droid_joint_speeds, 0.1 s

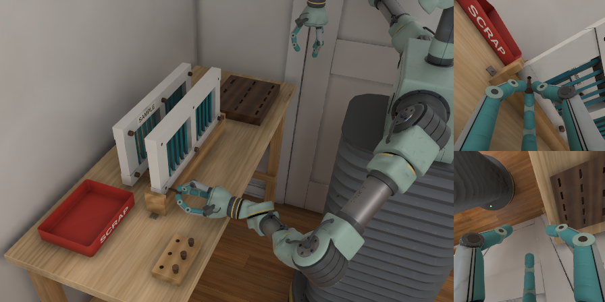R joints 121 55 -96 117 -108 123 -110, 394 -270 268, 0 0 -100, 64 -77 0, 62, tips 0 -39 147, 33 19 146, -34 20 147. L joints 37 57 -75 105 -35 -64 -46, 598 332 37, 100 1 0, 0 0 100, 9, tips 0 13 146, 11 -7 146, -10 -6 146. Torso joints 341. Base. Camera 181 1078 847, 28 -74 -61, -93 -37 2

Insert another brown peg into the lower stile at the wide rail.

[0.00, 0.00, 0.00, 0.00, 0.00, 0.00, 0.00, 0.56, 0.000, 0.000, 0.000, 0.000, 0.000, 0.000, 0.000, 0.000, 0.000, 0.04, -0.03, 0.01, -0.05, 0.02, 0.04, -0.03, 0.90, 0.000, 0.000, 0.000, 0.000, 0.000, 0.000, 0.000, 0.000, 0.000, 0.000, 0.000, 0.000, 0.00]
